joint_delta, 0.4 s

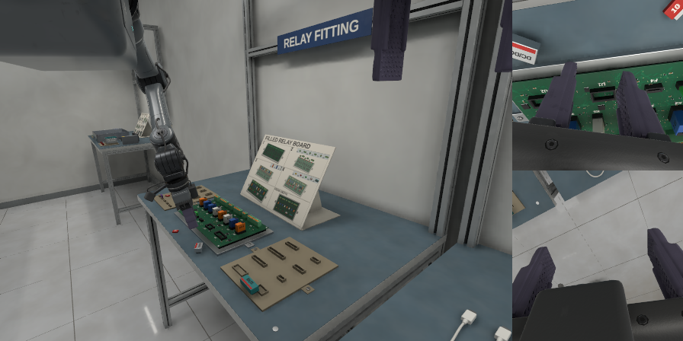R joints -8 131 7 137 -56 24 150, 329 -359 462, 0 0 -100, 0 -100 0, 94. L joints 29 66 -108 120 1 -56 93, 172 289 59, 22 5 -97, 5 100 6, 41. Torso joints 618. Base. Camera 115 -525 443, 31 91 -28, 94 -34 -4

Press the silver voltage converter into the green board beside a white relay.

R500499500500500500500500 L513363620436078536698500 B500500500
